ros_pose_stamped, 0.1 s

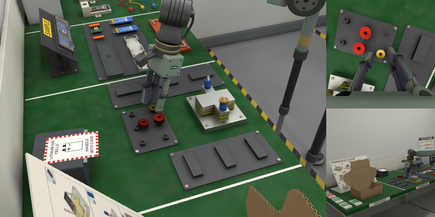R 725 262 33, 25 14 -96, 47 -88 0, 36. Base. Camera 758 946 589, -6 -76 -65, -99 11 -3
pose: {position: {x: 0.7247, y: 0.2622, z: 0.0328}, orientation: {x: -0.960, y: -0.239, z: -0.140, w: 0.036}}
gripper: {position: 0.0356}
base: {forward: 0.0000, left: 0.0000, turn_left: 0.000}

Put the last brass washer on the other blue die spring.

pose: {position: {x: 0.7265, y: 0.2630, z: 0.0248}, orientation: {x: -0.960, y: -0.239, z: -0.140, w: 0.036}}
base: {forward: -0.0002, left: -0.0001, turn_left: 0.000}
